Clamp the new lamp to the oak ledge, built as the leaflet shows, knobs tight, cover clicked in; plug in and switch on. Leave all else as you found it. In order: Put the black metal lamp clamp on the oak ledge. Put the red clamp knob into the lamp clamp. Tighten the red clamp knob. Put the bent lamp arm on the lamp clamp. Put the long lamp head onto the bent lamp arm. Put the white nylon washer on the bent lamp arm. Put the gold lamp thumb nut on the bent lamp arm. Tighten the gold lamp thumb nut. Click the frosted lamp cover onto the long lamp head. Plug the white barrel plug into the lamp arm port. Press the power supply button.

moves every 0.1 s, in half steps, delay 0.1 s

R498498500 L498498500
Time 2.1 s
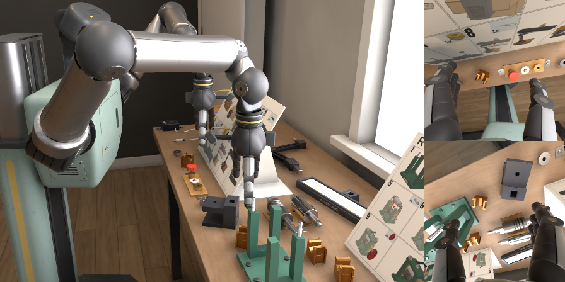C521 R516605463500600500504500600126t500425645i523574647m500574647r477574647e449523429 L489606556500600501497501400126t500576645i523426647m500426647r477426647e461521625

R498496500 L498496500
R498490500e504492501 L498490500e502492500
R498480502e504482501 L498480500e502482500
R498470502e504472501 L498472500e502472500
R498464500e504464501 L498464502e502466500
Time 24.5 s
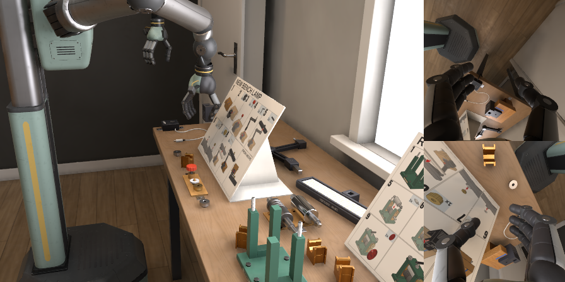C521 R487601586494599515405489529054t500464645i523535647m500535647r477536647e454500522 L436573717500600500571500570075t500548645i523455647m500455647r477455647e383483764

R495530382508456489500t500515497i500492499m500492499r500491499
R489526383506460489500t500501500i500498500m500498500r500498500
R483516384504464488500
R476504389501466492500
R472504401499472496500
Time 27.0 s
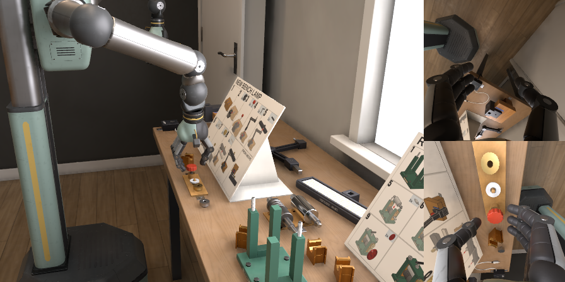C521 R480624540495598517403499476047t500467645i523531646m500531646r477531647e425518496 L436573717500600500571500570075t500548645i523455647m500455647r477455647e383483764

R498514500t500511500i500489500m500489500r500489500
R498504502t500512500i500489500m500489500r500489500
Rt500504500i500499500m500499500r500498500
Rt500506498i500499499m500497499r500499499
Rt500509496i500498498m500494497r500498498
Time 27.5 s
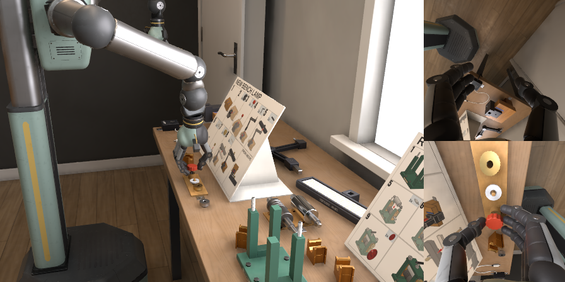C521 R480627540496598517403500476030t500477645i523520646m500524647r477520647e427519497 L436573717500600500571500570075t500548645i523455647m500455647r477455647e383483764

Rt500510496m500492497
Rt500510497i500495499m500489497r500495499
Rm500488497
R498494500t500508498
R498480500i500498500m500486497r500498500
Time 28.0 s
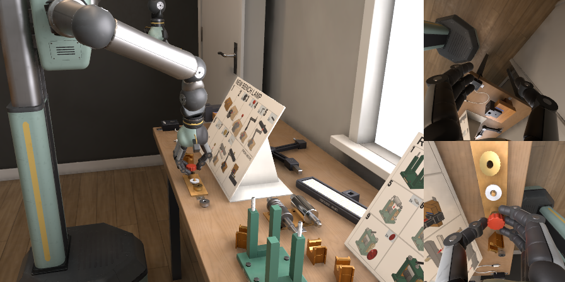C521 R480627540496598517403500476027t500480644i523516645m500525647r477516645e427519497 L436573717500600500571500570075t500548645i523455647m500455647r477455647e383483764

R498464502
R498452502
R498442500
R498434500
R498432500
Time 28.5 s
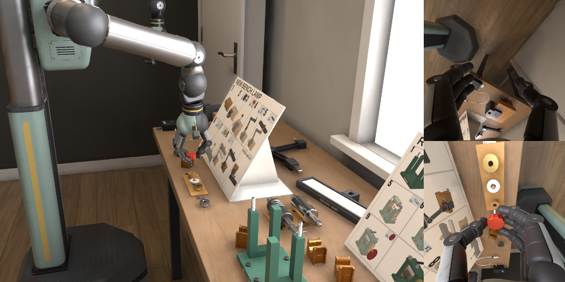C521 R480616539496598517403500476027t500480644i523514645m500524647r477514645e423518495 L436573717500600500571500570075t500548645i523455647m500455647r477455647e383483764

R498456502
hold
hold
hold
R498498500
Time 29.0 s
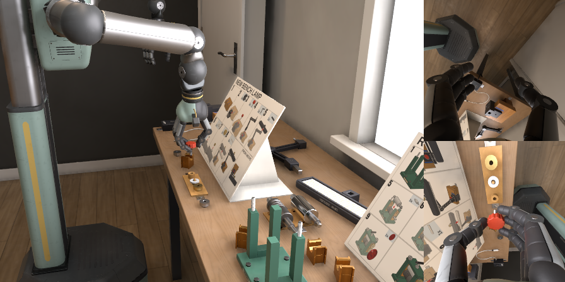C521 R480608540496598517403500476027t500480644i523514645m500524647r477514645e421517494 L436573717500600500571500570075t500548645i523455647m500455647r477455647e383483764

Rt500509498i500499500m500485496r500499500
hold
hold
hold
hold
R515494547507490493500
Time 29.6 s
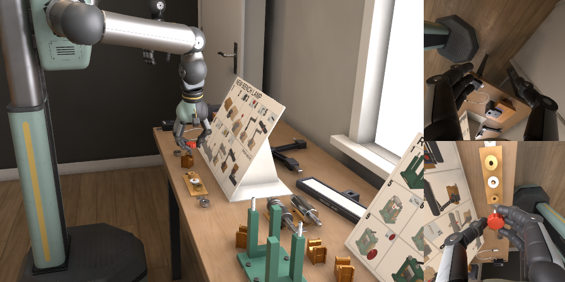C521 R480608539496598517403500476027t500480645i523513645m500524648r477513645e421517494 L436573717500600500571500570075t500548645i523455647m500455647r477455647e383483764

R533490594516480488500
R536482614518474489500t500510497i500499500m500484495r500499500
R533474616516472488500
R528468613514470488500e555480537
R522460608512468490500e558476543
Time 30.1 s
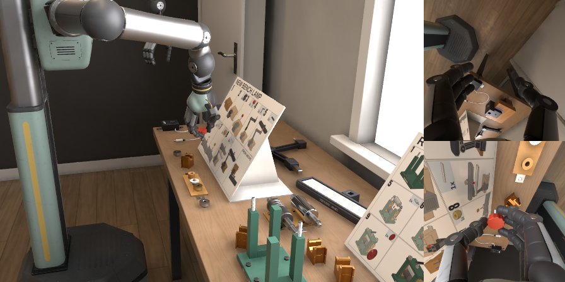C521 R489605565500596529410513458027t500480645i523513644m500524648r477513645e431515500 L436573717500600500571500570075t500548645i523455647m500455647r477455647e384483764

R520452608509468491500e563474552
R517450606507468493500
R514444607505466493500
R512440607503466492500
R513442605501464492500
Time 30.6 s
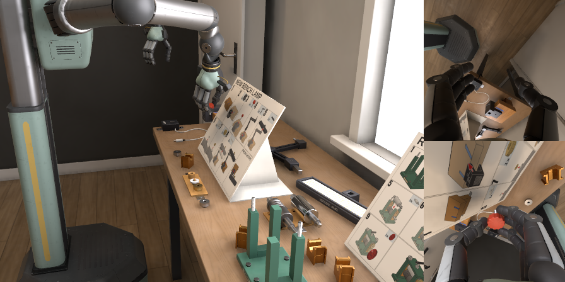C521 R495591595497594535429522433027t500480645i523513644m500524648r477512645e448508513 L436573717500600500571500570075t500548645i523455647m500455647r477455647e384483764

R515446605499462492500e558458587
R518458610497460491500e559456608
R520474610493460495500
R519496614490460497500
R519514616486458498500
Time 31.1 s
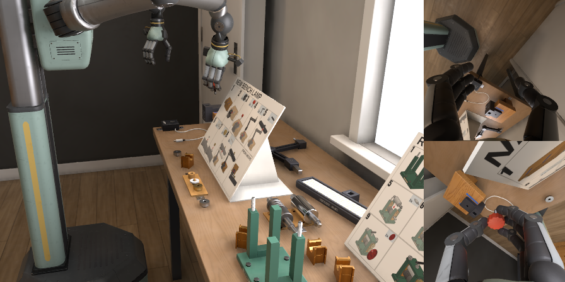C521 R500580625490595529460523411027t500480645i523513644m500524648r477512645e464497540 L436573717500600500571500570075t500548645i523455647m500455647r477455647e383483764

R511532613482458499500
R506538612480458499500
R498542607480462499500
R492542596482468499500
R490548569486476498500
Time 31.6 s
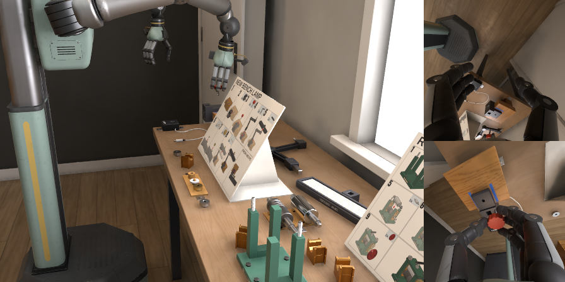C521 R503591655482598506497506400027t500480645i523513644m500524648r477512645e469497590 L436573717500600500571500570075t500548645i523455647m500455647r477455647e383483764

R492546541492486497500
R494530515
hold
R499500496500500498500t500509497i500499500m500483494r500499500
hold
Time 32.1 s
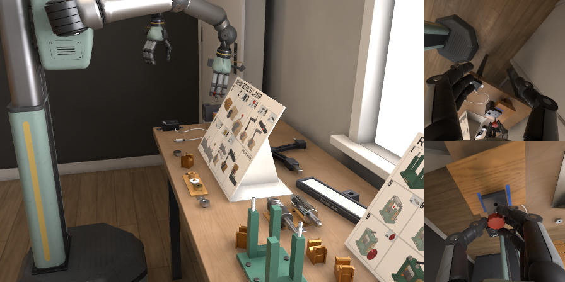C521 R502599663482598499506500400027t500480645i523513644m500524648r477512645e464504610 L436573717500600500571500570075t500548645i523455647m500455647r477455647e383483764

R498498498
R501502496
R503506494
R503508494
R505508497
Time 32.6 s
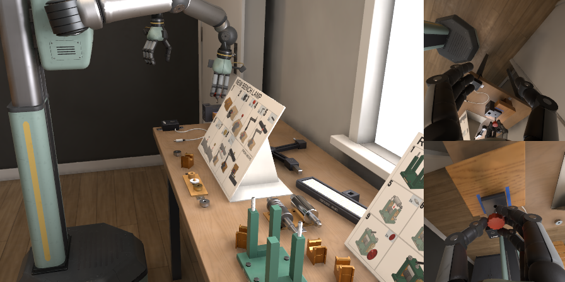C521 R502600663483599499506500400027t500480645i523512644m500524647r477512645e464505611 L436573717500600500571500570075t500548645i523455647m500455647r477455647e383483764

R503508496
R501508496
R499508496
R494508497
R492506497
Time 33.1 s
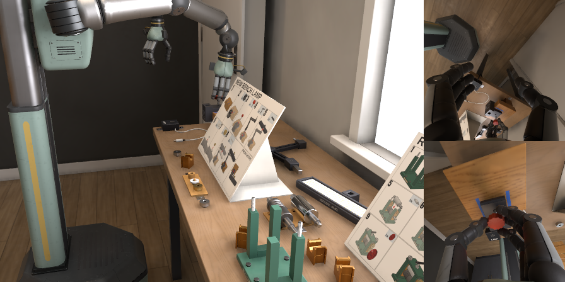C521 R503603663483599499506500400027t500480645i523512644m500524647r477512645e464507612 L436573717500600500571500570075t500548645i523455647m500455647r477455647e383483764

R493506495500500500500
R495504495
R496506497
R498510498
R499498496
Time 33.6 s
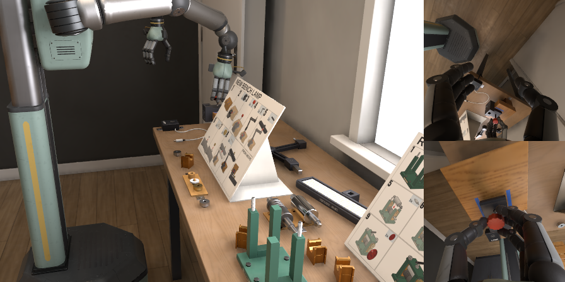C521 R503604663483599499506500400027t500480645i523512644m500524647r477512645e464507612 L436573717500600500571500570075t500548645i523455647m500455647r477455647e383483764

R497496495
hold
hold
hold
hold
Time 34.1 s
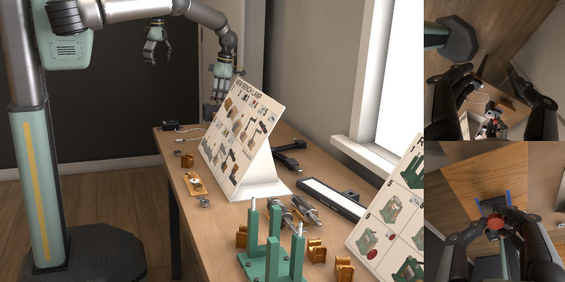C521 R503604663483598499506500400027t500480645i523512644m500524647r477512645e464507612 L436573717500600500571500570075t500548645i523455647m500455647r477455647e383483764

hold
R499504496
R497506495
R496498497
hold
hold
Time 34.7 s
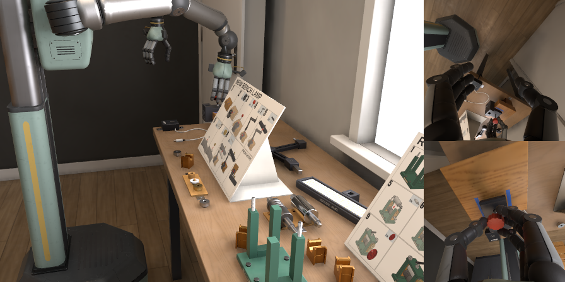C521 R503604663483598499506500400027t500480645i523512644m500524647r477512645e464507612 L436573717500600500571500570075t500548645i523455647m500455647r477455647e383483764

hold
hold
hold
R497490495
R497484495
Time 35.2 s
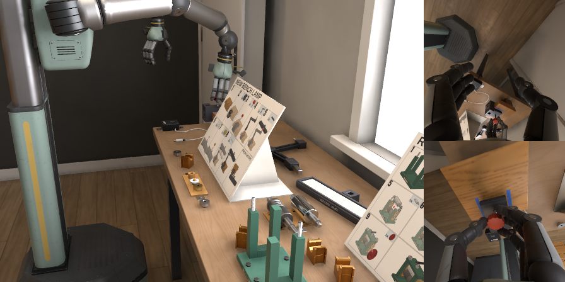C521 R503604663483598499506500400027t500480645i523512644m500524647r477512645e464507612 L436573717500600500571500570075t500548645i523455647m500455647r477455647e383483764

R499480496
R496482497
R496488497
hold
hold
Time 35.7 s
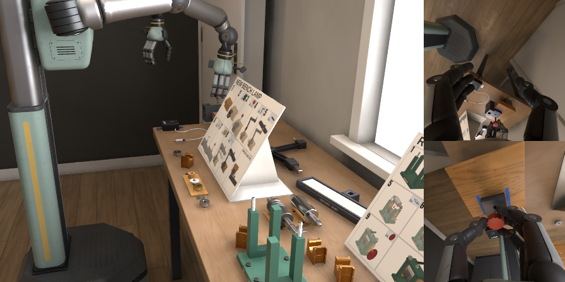C521 R503600663483599499506500400027t500480645i523512644m500524647r477512645e464505611 L436573717500600500571500570075t500548645i523455647m500455647r477455647e383483764

hold
hold
hold
R495500493
hold
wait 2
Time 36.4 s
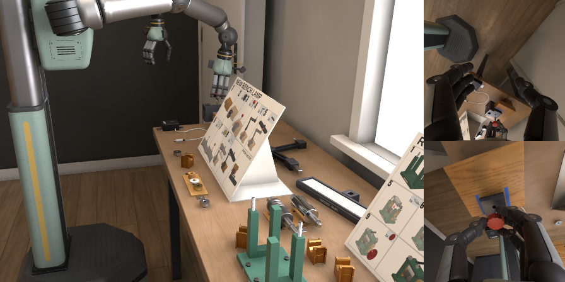C521 R502600663483598499506500400027t500480645i523512644m500524647r477512645e464505610 L436573717500600500571500570075t500548645i523455647m500455647r477455647e383483764

R500500498
R502504500
R502506500
R500508500
R498508498
R494508497
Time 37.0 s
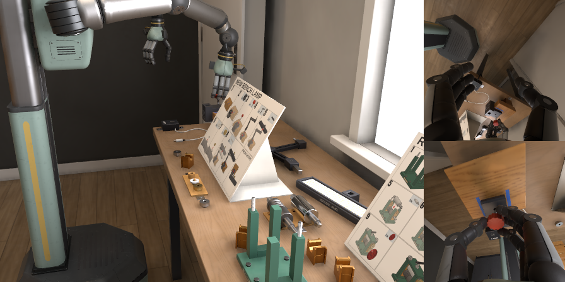C521 R503602663483598499506500400027t500480645i523512644m500524647r477512645e463506612 L436573717500600500571500570075t500548645i523455647m500455647r477455647e383483764

R492508497
R492506497
R497504495
R499504496
R499506496
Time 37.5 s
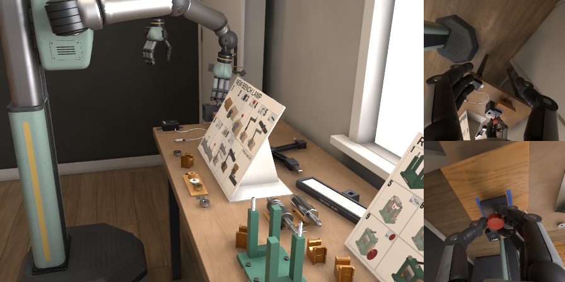C521 R503604663483598499506500400027t500480645i523512644m500524647r477512645e464507612 L436573717500600500571500570075t500548645i523455647m500455647r477455647e383483764

R497508495
R496498497
hold
hold
R499498496
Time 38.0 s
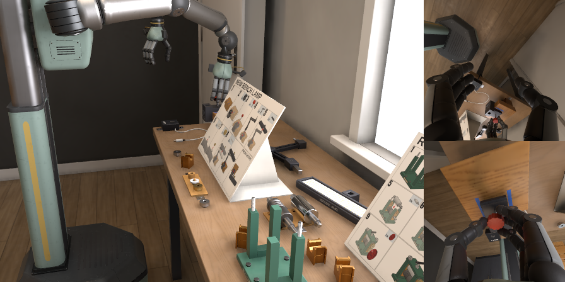C521 R503604663483598499506500400027t500480645i523512644m500524647r477512645e464508612 L436573717500600500571500570075t500548645i523455647m500455647r477455647e383483764

hold
hold
hold
R497502495
R497506495
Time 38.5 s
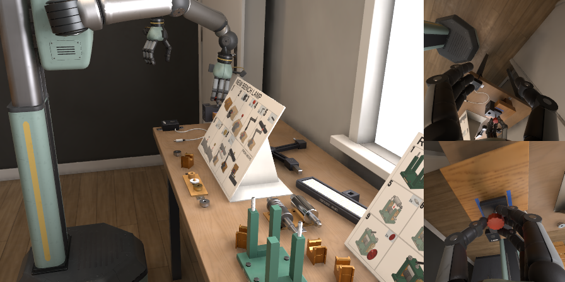C521 R503604663483598499506500400027t500480645i523512644m500524647r477512645e464508612 L436573717500600500571500570075t500548645i523455647m500455647r477455647e383483764

R496506497
R498506498
R497506495
R497506495
hold
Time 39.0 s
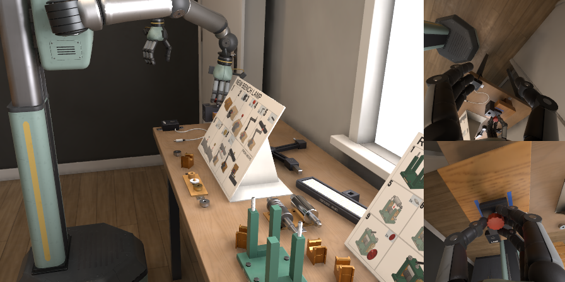C521 R503606663483598499506500400027t500480645i523512644m500524647r477512645e464509612 L436573717500600500571500570075t500548645i523455647m500455647r477455647e383483764

hold
hold
R497502495499500490500
R495502495501500482500
R495502495501500478500
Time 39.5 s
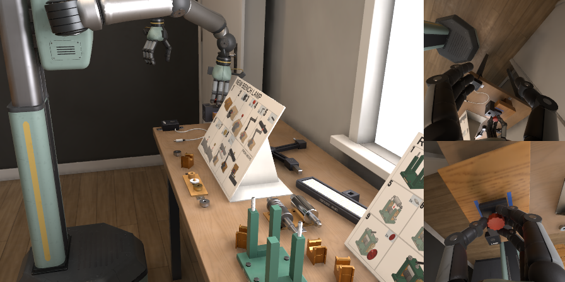C521 R502606663487599499506500400026t500480644i523512644m500524647r477512645e465508610 L436573717500600500571500570075t500548645i523455647m500455647r477455647e383483764

R494502497501508478500
R496502497500546486500
R498502498499586496500
R501502496500606500500
R501502496500610500500
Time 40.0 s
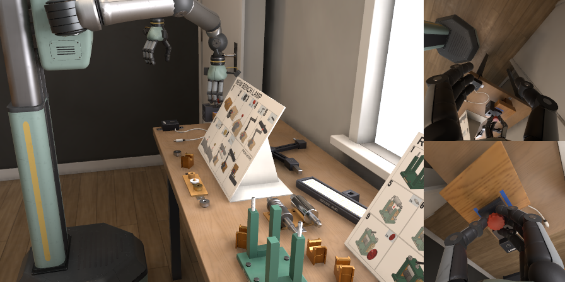C521 R503606663500600500463500407027t500480644i523512644m500524647r477512645e468507602 L436573717500600500571500570075t500548645i523455647m500455647r477455647e383483764

R499500494498610500500e499516506
R499502494498610500500e497498510
R499502496500612500500
R499500496500610500500e499510504
R499502494500610502500e499500504
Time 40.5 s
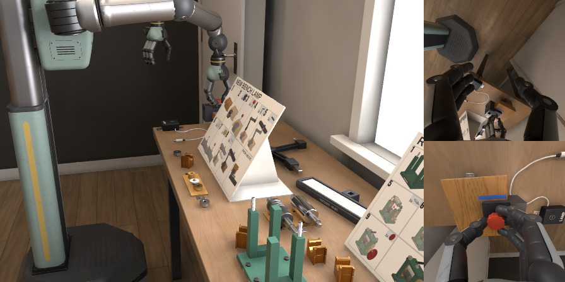C521 R503607663501600500401501485027t500480644i523512644m500524647r477512645e469511601 L436573717500600500571500570075t500548645i523455647m500455647r477455647e383483764

R497502495500610502500e497496508
R497500495500608500500
R497500495500608500500e500506502
R497502495500610502500e499498504
R496502497500610502500e497500510
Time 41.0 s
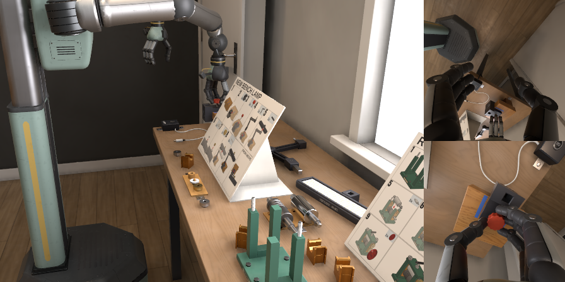C521 R503607662501600500436500577027t500480644i523512644m500524647r477512645e469511600 L436573717500600500571500570075t500548645i523455647m500455647r477455647e383483764

R496500497500610500500e499506504
R496500497500610500500e500502502
R496502497500610500500e499504504
R496500499500608500500e499504504
R496500499502608500500e497502508
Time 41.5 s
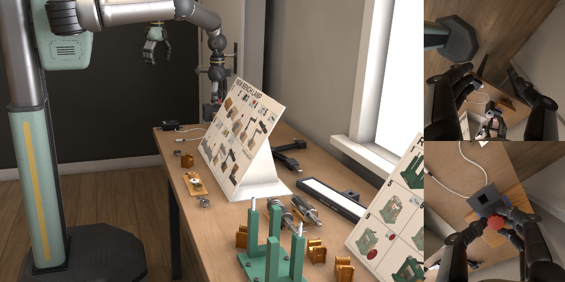C521 R502607662501600499534501594027t500480644i523512644m500524647r477512645e469510600 L436573717500600500571500570075t500548645i523455647m500455647r477455647e383483764

R498502500502608500500e499506504
R498500502502608500500e499506504
R498502502502606500500t500507498m500487496
R498500500500584500500t500502499m500496499
R500500500500562500500t500499500m500501500
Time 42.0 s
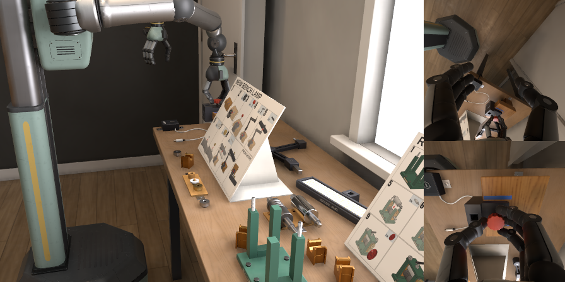C521 R502607662500600500597500523027t500480645i523512644m500524647r477512645e469511600 L436573717500600500571500570075t500548645i523455647m500455647r477455647e383483764

R500502500500554500500i500501500r500501500
R498500500502550500500i500502500m500501500r500502500e502526500
R498498498502500500500t500500499m500501500 Le504500499
R499498494500434500500t500498500i500504500m500503500r500504500
R499496494500394498500t500493500i500510501m500506500r500510501
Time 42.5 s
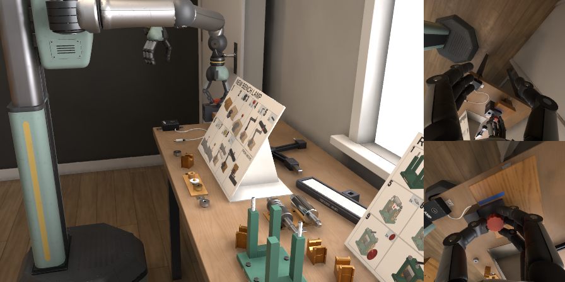C521 R502607662499600500600501500031t500477645i523513644m500526647r477513645e469516600 L436573717500600500571501570075t500548645i523455647m500455647r477455647e384482764

R499492496500386498500t500491500i500512501r500512501
R499496496500386500500t500494500i500510501m500502499r500510501e494474513
R501496496500384500500t500498500i500506501r500506501
R500496498500384500500i500503501m500498500r500504501
R500496498500386500500i500502501m500497500e492472513
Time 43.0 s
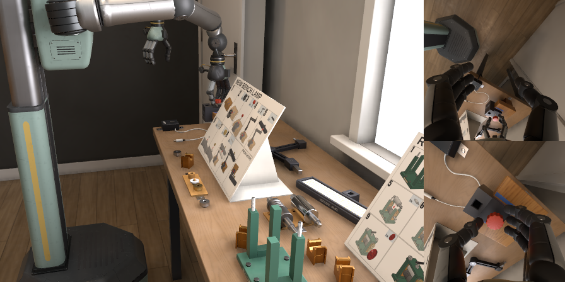C521 R502606662500600499548500588042t500470645i523526646m500530646r477526646e469510601 L436573717500600500571500570075t500548645i523455647m500455647r477455647e383483764

R501496496502386500500
R501496496502386500500
R500496498500386500500e487468518
R498496500500386500500
R500496500500386500500
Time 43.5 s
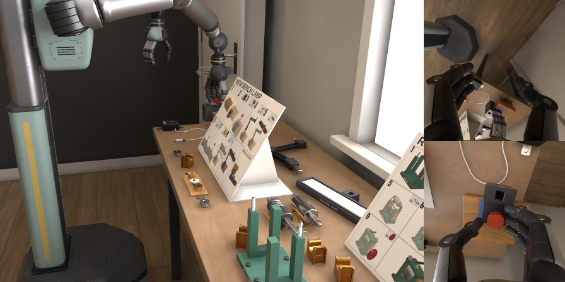C521 R503606662500600500444500583039t500471645i523527647m500527646r477527647e467501603 L436573717500600500571500570075t500548645i523455647m500455647r477455647e383483764

R498498498500390500500
R498498498502392500500e492486511
R500498498502392500500e499502504
R498498498502390498500e502506502
R498500500500388498500e499506504
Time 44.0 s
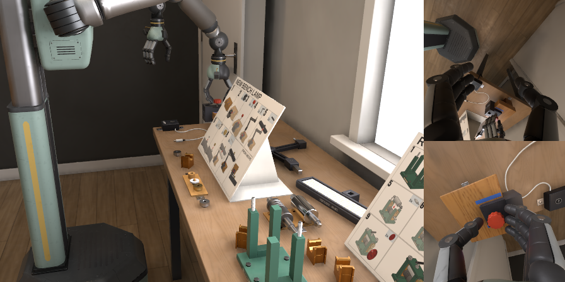C521 R503606662500600500400500493039t500471645i523527647m500527646r477527647e464496606 L436573717500600500571500570075t500548645i523455647m500455647r477455647e383483764

R498498500500384500500e499508506
R496498501500386500500e499506504
R496498499502386500500e502508502
R496498497500386500500e499506504
R499498496500386498500e499504504
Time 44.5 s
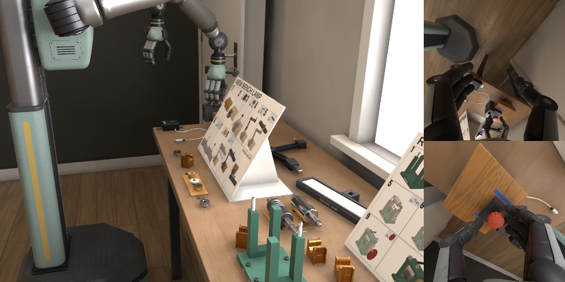C521 R503606663499600500459500409039t500471645i523527647m500527646r477527647e464497606 L436573717500600500571500570075t500548645i523455647m500455647r477455647e383483764

R496498497502384498500e499502504
R496498497502384500500e499502504
R497498495500386500500e499504506
R496498497500384500500t500503500i500497500m500497500r500497500
R496500497500384500500t500507500i500493500m500493500r500493500
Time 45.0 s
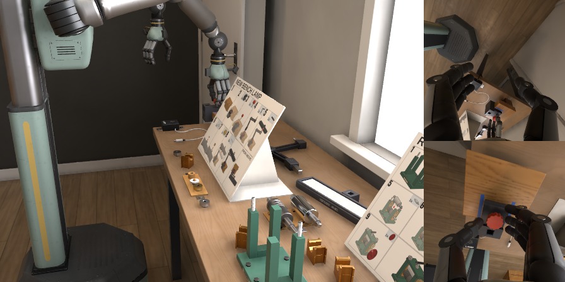C521 R502605663500600500562500422039t500471645i523527647m500527646r477527647e464496606 L436573717500600500571500570075t500548645i523455647m500455647r477455647e383483764

R497498495500412500500t500510500i500490500m500490500r500490500
R497496495500458500500t500504500i500495500m500495500r500495500
Ri500495500m500501500r500495500
Rt500503499i500499500m500497499r500500499
Rt500508497i500497499m500494498r500497499
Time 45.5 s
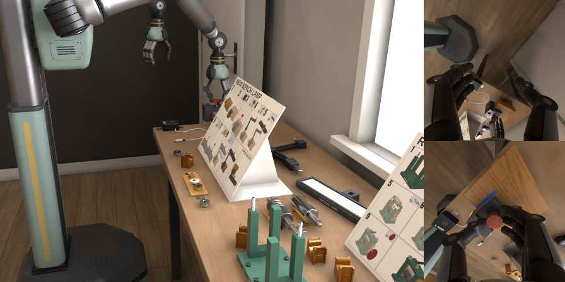C521 R502605663500600499593500463030t500476645i523518647m500523647r477519647e462492609 L436573717500600500571500570075t500548645i523455647m500455647r477455647e383483764

Rt500513496i500496498m500491498r500496498
R498498498i500496498
R500498498i500496499m500490497r500496499
Rm500489497
Rt500511497m500488497r500498500
hold
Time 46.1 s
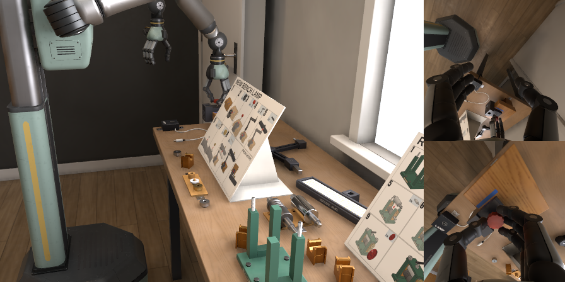C521 R502606663500600499593500463026t500479645i523513645m500523647r477513645e462492609 L436573717500600500571500570075t500548645i523455647m500455647r477455647e383483764

Rt500511496i500499500r500499500
R500498498502508500500
R502498500502548500500e517532484
R502498500500592500500e526556476
R502498498500612500500
R502498498500616500500
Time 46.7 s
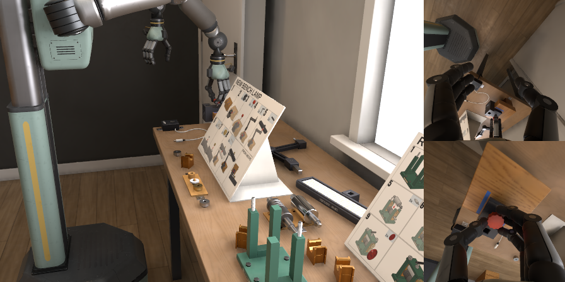C521 R502606663499600500567500426026t500480644i523512645m500523647r477512645e465498605 L436573717500600500571500570075t500548645i523455647m500455647r477455647e383483764

R502498498500616500500
R503498496500618500500
R505498497500616500500
R503498496500616500500i500499500m500486496r500499500
R503498496500616500500e502522500
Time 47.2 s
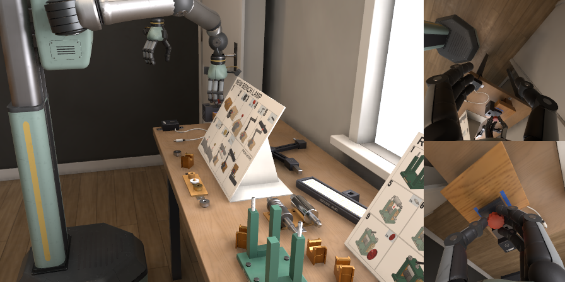C521 R503606663500600500465500406026t500480644i523512645m500524647r477512645e468507602 L436573717500600500571500570075t500548645i523455647m500455647r477455647e383483764

R503498496500616500500
R503498494500618500500e500510502
R501498494500618500500e500504502
R501496494500616500500e500502502
R501498494500616500500e500500502
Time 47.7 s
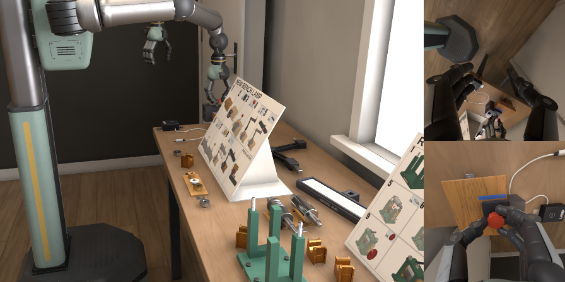C521 R503606662500600500401500488026t500480644i523511645m500524647r477512644e469511601 L436573717500600500571500570075t500548645i523455647m500455647r477455647e383483764

R499498496500616500500e500502502
R499496496500616500500e500506502
R499498496500616500500e497500506
R499498496498614500500e497496510
R498496498498614500500e499502506
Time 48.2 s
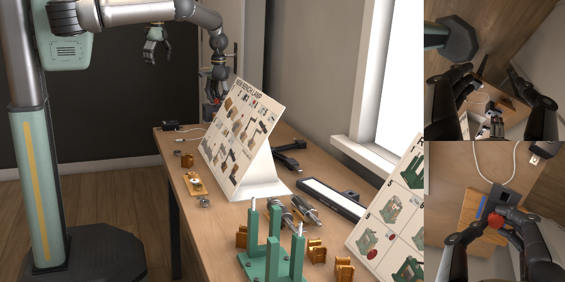C521 R503606662500600500444500583026t500481644i523511645m500524647r477512644e469511600 L436573717500600500571500570075t500548645i523455647m500455647r477455647e383483764

R498498498500614500500e499504504
R498498498500614500500e500500502
R498498498500616500500e497502508
R498498500500616500500e499506504
R498498500500614500500e497500508
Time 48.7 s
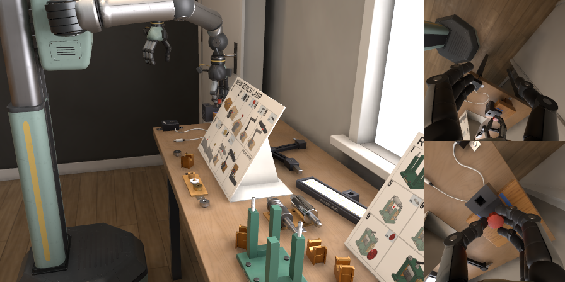C521 R502606662500600500547500588026t500480644i523511645m500523647r477512644e469511600 L436573717500600500571500570075t500548645i523455647m500455647r477455647e383483764

R500498500500614500500
R500496500498614500500t500508498m500490497
R500498500500610500500t500503499m500497499e501520504
R500498500500602500500t500501500m500501500
R500498498500536500500t500500499i500501500r500501500
